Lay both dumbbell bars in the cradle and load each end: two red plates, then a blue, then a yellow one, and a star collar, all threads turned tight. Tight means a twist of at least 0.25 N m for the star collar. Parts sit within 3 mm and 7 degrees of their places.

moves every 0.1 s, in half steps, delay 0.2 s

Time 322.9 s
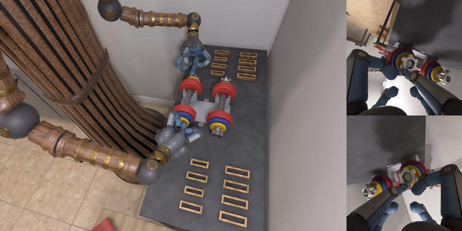C557 R493680351538544581483417553012t500502677i534500632m500534632r466500632e374609324 L505679427493544411542583537009t500494676i534500632m500466632r466500632e413615477

R498526501t500497502 L487528503t500506503
R491528505 L494528500t500506503
R483526507t500499501 L503526497t500505503
R477522507 L510522496
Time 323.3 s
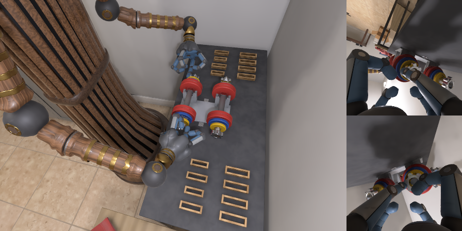C557 R495685351539544581483417553016t500498679i534500632m500534632r466500632e379611326 L501685428492544410542583537013t500498677i534500632m500466632r466500632e411615478

R471518507t500501500 L517518495t500503502
R467512511t500502499 L523514493
R465504512t500501499 L527508492
R465498512t500503498 L532500491t500501501
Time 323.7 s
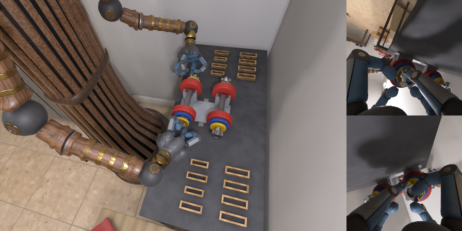C557 R491690352539544581483417553018t500496681i534500632m500534632r466500632e377610326 L503690427492544410542583537016t500501679i534500632m500466632r466500632e415615477

R470492511e470488487 L532492491t500499500
R473486508t500505498 L532486491t500499500
R478480506t500505497 L526482493t500499499
R484478506t500505497 L522478494t500497498
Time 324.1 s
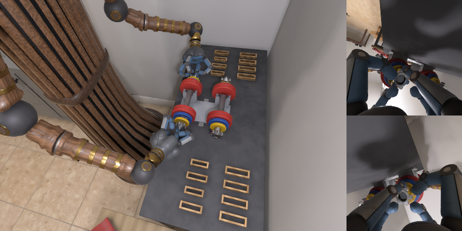C557 R484691355539544581483417554018t500496681i534500632m500534632r466500632e370608325 L509691425492544410542583537020t500505682i534500632m500466632r466500632e421616476

R491484505 L511484498
R496492501t500503498 Lt500496498
Lt500495497
Rt500503499 Lt500494497
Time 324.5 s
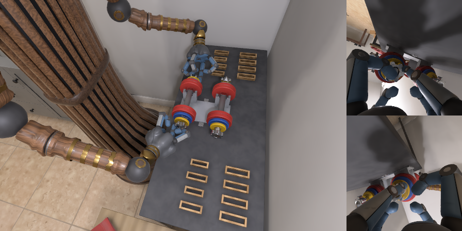C557 R481687356539544581483417554014t500500679i534500632m500534632r466500632e365606323 L514687424492544411542583537019t500504681i534500632m500466632r466500632e424616476

Lt500494496
Lt500494497
Rt500502499
Rt500501499
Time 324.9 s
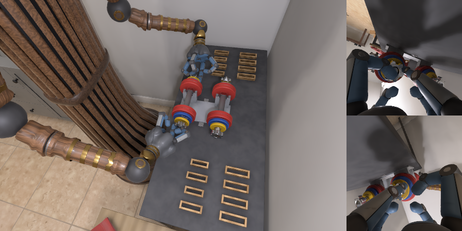C557 R481687356539544581483417553013t500501679i534500632m500534632r466500632e365606323 L514687424492544410542583537017t500502680i534500632m500466632r466500632e424616476

Lt500495497
R500492503 L498492501
R501480502t500501499 L502480499
R506472500 L502472499
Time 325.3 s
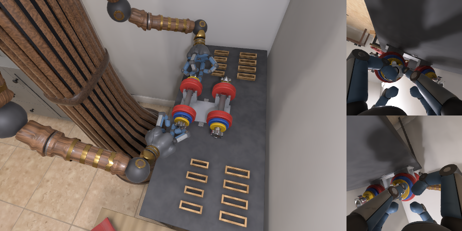C557 R481687356539544581483417553013t500501678i534500632m500534632r466500632e365606323 L514687424493544410542583537015t500500679i534500632m500466632r466500632e424616476

R513470499 L496470501
R520474496t500500501 L490474504t500498499
R529478493t500499501 L483478505
R532484494t500496502 L477484507t500499499
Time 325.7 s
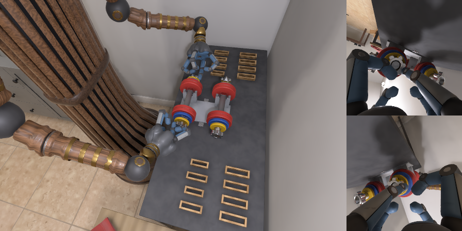C557 R482682356538544581483417553012t500502677i534500632m500534632r466500632e364606323 L514682423493544411542583537013t500498678i534500632m500466632r466500632e422616476

R534490494t500497501e528508499 L470490508t500499500
R534498494t500494503 L468494509t500501500
R532504494t500492504 L464502510
R526510493t500492504 L465510509t500503501
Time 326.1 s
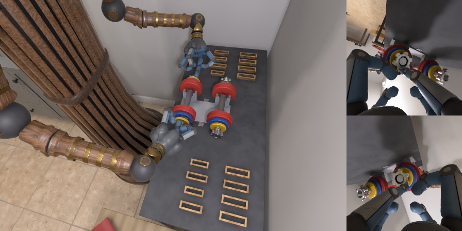C557 R488679354538544581483417553009t500505676i534500632m500534632r466500632e369607323 L510679424493544411542583538012t500497677i534500632m500466632r466500632e417615477

R521516497t500493504 L465518509
R514522498 L473522508t500505504
R508524501 L478526506t500505504
R501526502t500498501 L487528503t500505503
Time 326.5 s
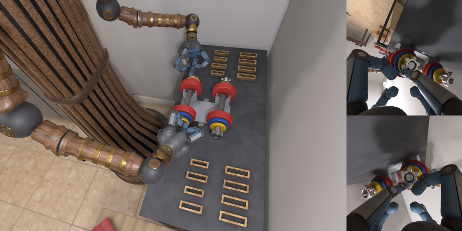C557 R494681352538544581483417553014t500500678i534500632m500534632r466500632e376610325 L503680426493544410542583537011t500496676i534500632m500466632r466500632e411615478

R491528505 L493528501t500504502
R483526505t500499500 L502526499t500508503
R477522507t500500501 L510524496t500505502
R471518509t500501500 L517520495t500504502
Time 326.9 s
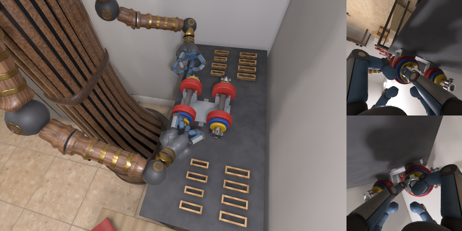C557 R495687353539544581483417553017t500498680i534500632m500534632r466500632e379611327 L500686427492544410542583537013t500498678i534500632m500466632r466500632e411614478

R467514511t500502499 L524514495t500501501
R467506511t500501500e474492488 L529506493
R467498511t500502499e470490487 L532500491
R467492511t500503498e470490490 L532494491t500499499
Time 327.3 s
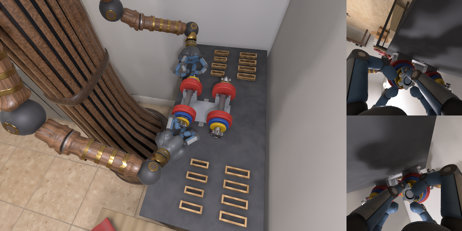C557 R490691354539544581483417553018t500497681i534500632m500534632r466500632e375610327 L504691426492544410542583537017t500502680i534500632m500466632r466500632e416615477

R471486509t500505497 L530486492
R477480507 L526480493t500496498
R483476505t500505497 L522476494
R493472504t500505497 L516472494t500495498
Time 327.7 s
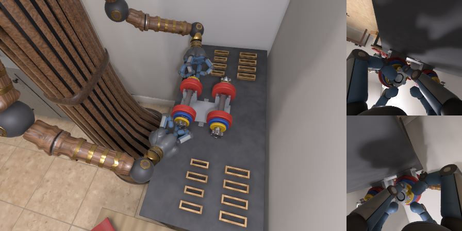C557 R483690356539544581483417554017t500497680i534500632m500534632r466500632e368608324 L511690424492544410542583537019t500504681i534500632m500466632r466500632e422616476

R501470502t500505497 L510470496t500495497
R508470501 L500472500t500495497
R517470498 L491472502
R523474496 L484476503t500496498
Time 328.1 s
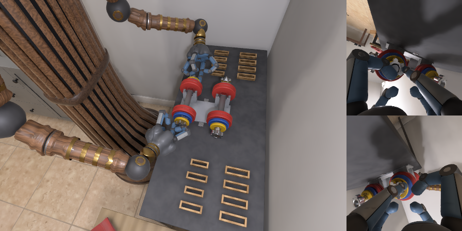C557 R481685357539545581483417554014t500500678i534500632m500534632r466500632e364606323 L515685422492544411542583537017t500502680i534500632m500466632r466500632e423616476

R529480493e523506496 L478480506
R533488492t500499501e527508498 L473486508
R534494494 L468492509
R533500495t500496503 L465500509t500499499
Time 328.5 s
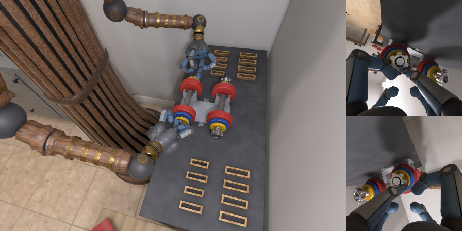C557 R486680356538544581483417553009t500505675i534500632m500534632r466500632e366606322 L512680423493544411542583538014t500499678i534500632m500466632r466500632e419615476

R530506495t500494504 L465506509t500501500
R524512495t500493504 L465514509t500503501
R520518496 L468520506t500504502
R513524499 L476524505
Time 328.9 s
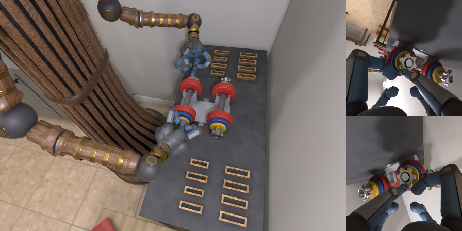C557 R493679354538544581483417553010t500504677i534500632m500534632r466500632e373609324 L506679424493544411542583537010t500495676i534500632m500466632r466500632e412615477

R504526502t500495502 L481526506t500505504
R495526504t500497502 L489528502t500506504
R488528505 L497528500
R481526506 L506526498
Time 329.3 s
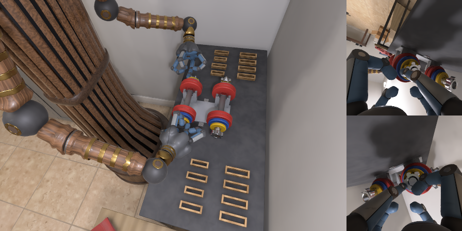C557 R496684354539544581483417553014t500500679i534500632m500534632r466500632e379611326 L500684425492544410542583537011t500497677i534500632m500466632r466500632e409614478

R475522508t500500499 L513522497t500505502
R470516511t500502498 L520516496
R465510512t500501499e474490488 L526510493
R464502510e470488487 L530504492t500502501
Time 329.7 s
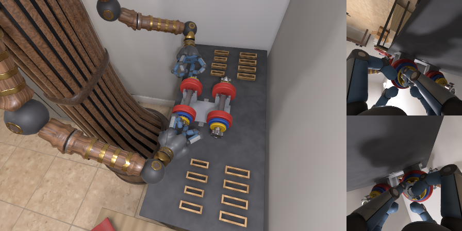C557 R493690355539544581483417553017t500498680i534500632m500534632r466500632e378611327 L501689425492543410542583537015t500500679i534500632m500466632r466500632e413615477

R465494509e470490490 L532498491
R475492508t500503498e476494494 L526494493
Rt500504498e489496496 Lt500499500
Rt500504498 Lt500498499
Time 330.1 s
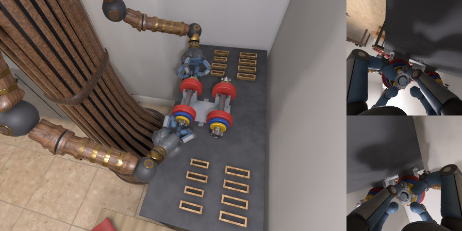C557 R486691357539544581483417554018t500496681i534500632m500534632r466500632e371609325 L507691423492544410542583537019t500504680i534500632m500466632r466500632e419615476

R498498501t500504498 Lt500496499
Rt500504498 Lt500495498
R493494504t500505497 L504494499t500494497
R486486505 L516488494t500497498
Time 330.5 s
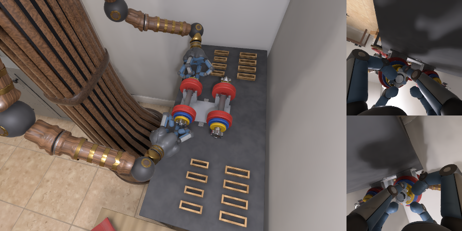C557 R484691357539544581483417553016t500498680i534500632m500534632r466500632e370608325 L509691422492544410542583537019t500504681i534500632m500466632r466500632e421616476

R483478505 L523478493
R486474505 L519474494t500495497
R495472504 L513472497t500494497
R503470500 L504470499t500494497
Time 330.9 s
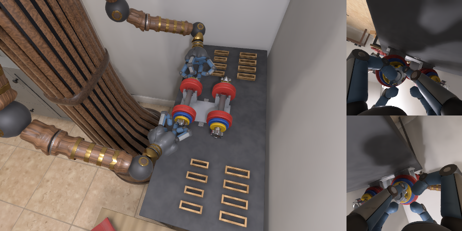C557 R482688358539545581483417554014t500500678i534500632m500534632r466500632e365607323 L513688421492544410542583537018t500503680i534500632m500466632r466500632e423616476

R511470498 L498470501t500495497
R519472497 L490474504t500496497
R527476495 L483478505
R532482494t500499501e524506497 L476484505
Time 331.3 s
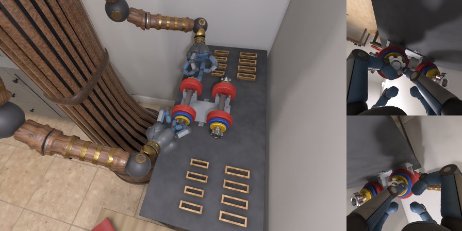C557 R482683358538544581483417553011t500503677i534500632m500534632r466500632e364606323 L514682421492544411542583537014t500499679i534500632m500466632r466500632e422616476

R534490494 L471488507t500497499
R533498495t500496503 L467494508
R530506495t500494504 L465504509t500499500
R524512495t500493504 L467512508t500502501
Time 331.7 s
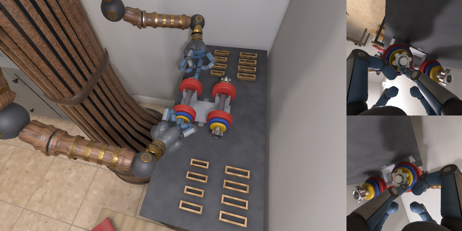C557 R489679357538544581483417553009t500505676i534500632m500534632r466500632e368607322 L510679422493544411542583538012t500497677i534500632m500466632r466500632e416615477

R517518498t500495503 L471518507t500502501
R510520499 L477524507t500504502
R504518502 L484522506t500507504
Rt500489506 Lt500508505
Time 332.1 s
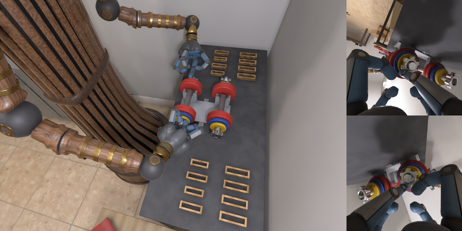C557 R494681355538544581483417553010t500504677i534500632m500534632r466500632e375609325 L503680423493544410542583537007t500492674i534500632m500466632r466500632e411614478

Rt500486507 Lt500512508
Rt500484508 Lt500518511
Rt500484508 Lt500520512
R497510503t500488506 L503508497t500522512
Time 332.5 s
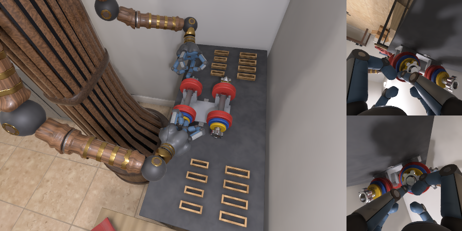C557 R495683355539544581483417553007t500508675i534500632m500534632r466500632e377610326 L501682424492543410542583537002t500487671i534500632m500466632r466500632e410614478

R498516501t500487506 L510514496t500523512
R500522500t500486507 L512520495t500526513
R500524500t500483509 L510524496
R498522501t500480511 L506522498t500528516
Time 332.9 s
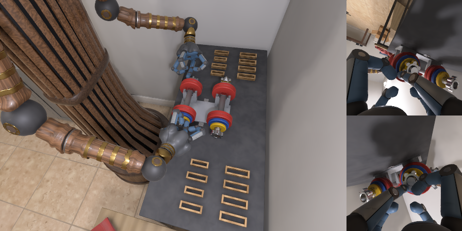C557 R496683355539543581483417553007t500507674i534500632m500534632r466500632e378610326 L501683424492543410542583536001t500486670i534500632m500466632r466500632e411614478

Rt500477512 Lt500531518
Rt500475513 Lt500534520
R496514501t500473514 Lt500537521
Rt500471515 Lt500540522
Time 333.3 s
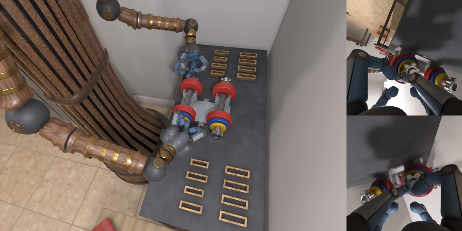C557 R496685355539543581483417552004t500511672i534500632m500534632r466500632e380611327 L502684424492543410542583536000t500482666i534500632m500466632r466500632e412615478

Rt500470515 Lt500545522
Rt500468516 Lt500548523
R496512501t500467516 L507516496t500549523
R496510501t500467515 L516516494t500550522
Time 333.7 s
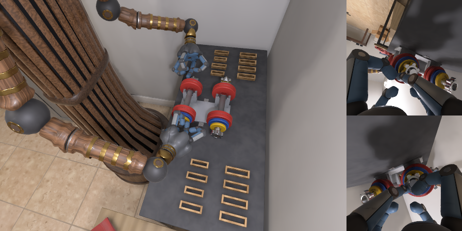C557 R496685355539543581483417552005t500509672i534500632m500534632r466500632e380611327 L502684424492543410542583536000t500483667i534500632m500466632r466500632e412615477

R497504503 L522516491t500550521
R498496501t500469513e489496488 L520518493t500549521
R505492496t500471512 L519518494t500550522
R511490491
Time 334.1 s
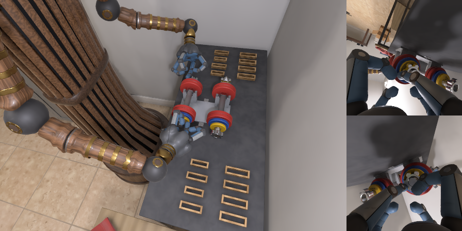C557 R496683355539543581483417553013t500501677i534500632m500534632r466500632e379611327 L501685424491543410542583535002t500487669i534500632m500466632r466500632e412615478

R514486480t500512496
R508492466t500524491 Lt500551523
R504496462t500524491
R502500469
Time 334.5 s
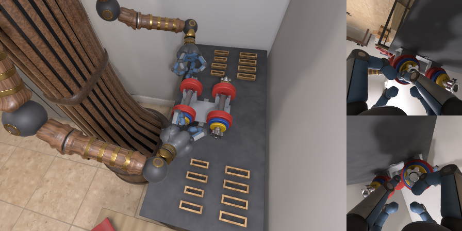C557 R497681353539544581483417553039t500475688i534500632m500534632r466500632e379611326 L501685424491543410542583535001t500486669i534500632m500466632r466500632e412615478

R500502482 Lt500549522
R502502493t500502499
hold
hold
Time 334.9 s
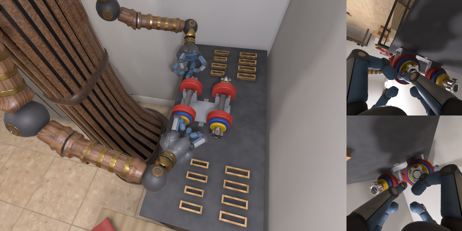C557 R497680346539544581483417553015t500499680i534500632m500534632r466500632e381610325 L501685424491543410543583535001t500486669i534500632m500466632r466500632e412615478

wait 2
R507502499
R510504499
hold
R506504500
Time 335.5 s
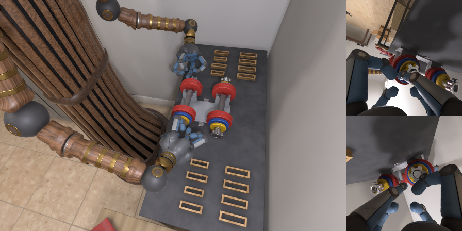C557 R497680346539544581483417553014t500500679i534500632m500534632r466500632e381611325 L501685424491543410543583535001t500486669i534500632m500466632r466500632e412615478

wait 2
L520516493
hold
L517516493
L514518495
hold
L513518494
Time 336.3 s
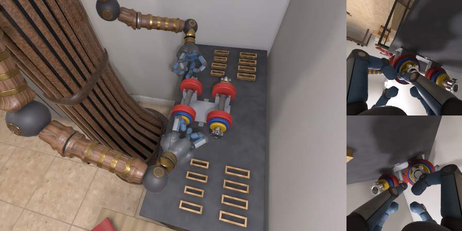C557 R498681346539544581483417553014t500500679i534500632m500534632r466500632e382611325 L501685424492543410543583535001t500487669i534500632m500466632r466500632e412615478

hold
hold
hold
Re506506519
Re510510536
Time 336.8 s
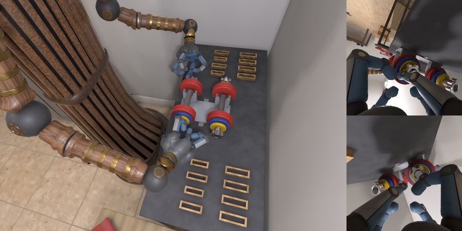C557 R498681346539544581483417553014t500500679i534500632m500534632r466500632e382611325 L501685424492543410543583535001t500487669i534500632m500466632r466500632e412615478

Re513512539
Re513510536
Re513508533
Re515508532
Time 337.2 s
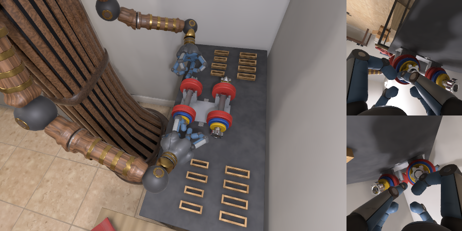C557 R498681346539544581483417553014t500500679i534500632m500534632r466500632e383612331 L501685424492543410542583535001t500486669i534500632m500466632r466500632e412615478

Re515506529
Re514506525
hold
hold
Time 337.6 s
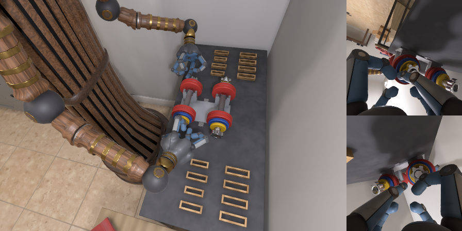C557 R498681346539544581483417553014t500500679i534500632m500534632r466500632e387614339 L501685424492543410542583535001t500486669i534500632m500466632r466500632e412615478

hold
R514494495503504503500 L512514495
R529484491505508503500 L507508496
R546478486507510508500 L505502496t500549521
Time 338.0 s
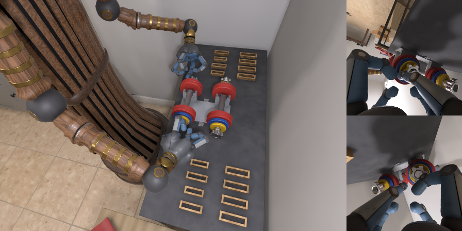C557 R498680346539544581483417553014t500500679i534500632m500534632r466500632e387614340 L501685424492543410542583535002t500487669i534500632m500466632r466500632e412615478

R559476483508508512500 L500498497t500548520
R562478486508506515500 L499496498
R555488489505502517500e627490559 L498500501
R549494489502496517500e622482536 L497502503t500540515
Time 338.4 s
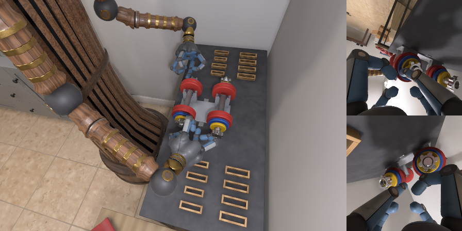C557 R508675342542542581492413549014t500500679i534500632m500534632r466500632e399616346 L500682424492543410542583536012t500497676i534500632m500466632r466500632e409614478

R546496486502494517500e616476517 L497502505t500536513
R542496487502494520500e603472502 L495502507t500532512
R540496488502494520500 L495502515
R542496490500492521500 L501502531t500526509
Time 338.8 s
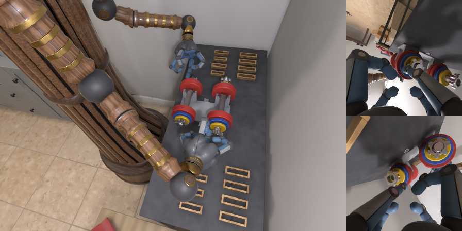C557 R518674339535544583502411546014t500500679i534500632m500534632r466500632e425612355 L499679425492543410542583536021t500506680i534500632m500466632r466500632e407614478

R533496492500490518500 L517498538503498503500t500523507
R519496494499494511500 L545484524502500509500t500491497
L569476506505500514500t500474492
L592472486506500519500t500472490
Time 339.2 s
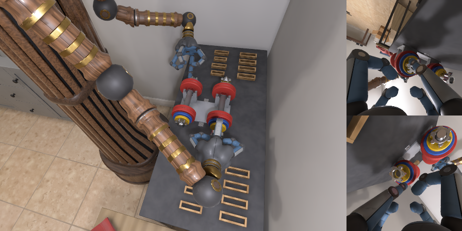C557 R526674337524546586512411544014t500500679i534500632m500534632r466500632e443606350 L501679431492544411540584537047t500532690i534500632m500466632r466500632e408614478

L605474474506502522500t500482493
L615482471507502523500t500491496
L615492471509500522500
L611496472507500520500
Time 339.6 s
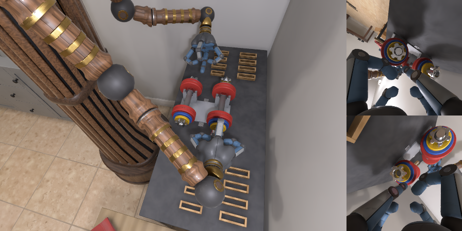C557 R526674337523547585512412545014t500500679i534500632m500534632r466500632e444605350 L522674427485545412528587540017t500502680i534500632m500466632r466500632e428616475

L598496475507500517500
R496498501 L569496482505498512500
L539498490505498506500
L514500495
